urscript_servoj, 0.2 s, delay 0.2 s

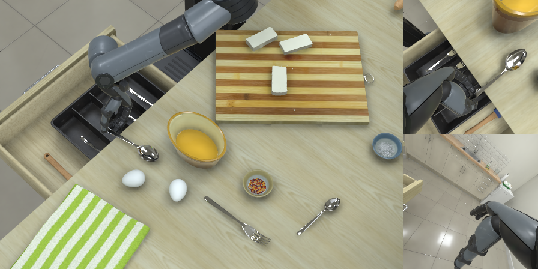R joints 61 99 -45 113 -99 71 -132, 530 -290 327, 0 0 -100, 98 -21 0, 96, tips 17 -13 122, 29 106 123, 6 107 125, -18 107 121. L joints 87 66 -102 87 -91 64 41, 610 266 127, 72 13 -68, 69 -9 72, 12, tips 17 -33 122, 25 -63 124, 6 -62 123, -13 -40 65. Torso joints 626. Camera 1085 1025 1576, -37 -34 -86, -67 74 0
servoj([1.0575, 1.7223, -0.7875, 1.9726, -1.7356, 1.2395, -2.2996]) # right
rq_move(0) # right
set_thumb([0.017, -0.013, 0.122]) # right
set_index([0.029, 0.106, 0.123]) # right
set_middle([0.006, 0.107, 0.125]) # right
set_ring([-0.018, 0.107, 0.121]) # right
servoj([1.5241, 1.1437, -1.7788, 1.5128, -1.5885, 1.1152, 0.7192]) # left
rq_move(223) # left
set_thumb([0.017, -0.033, 0.122]) # left
set_index([0.025, -0.063, 0.124]) # left
set_middle([0.006, -0.062, 0.123]) # left
set_ring([-0.013, -0.040, 0.065]) # left
set_torso([0.626])

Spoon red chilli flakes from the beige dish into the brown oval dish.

servoj([1.5237, 1.1428, -1.7787, 1.5117, -1.5890, 1.1146, 0.7194]) # left
rq_move(222) # left
set_thumb([0.016, -0.033, 0.123]) # left
set_index([0.025, -0.060, 0.125]) # left
set_middle([0.006, -0.061, 0.124]) # left
set_ring([-0.013, -0.040, 0.067]) # left
